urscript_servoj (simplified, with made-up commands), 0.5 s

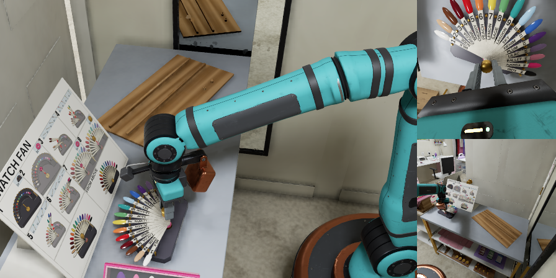R joints 2 4 108 0 67 163, 676 -20 839, 0 0 -100, 27 -96 0, 25. Camera 697 738 1729, -11 -74 -66, -99 12 3
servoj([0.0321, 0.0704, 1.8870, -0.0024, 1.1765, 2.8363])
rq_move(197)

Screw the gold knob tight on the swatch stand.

servoj([0.0322, 0.0708, 1.8868, -0.0028, 1.1777, 2.9822])
rq_move(255)
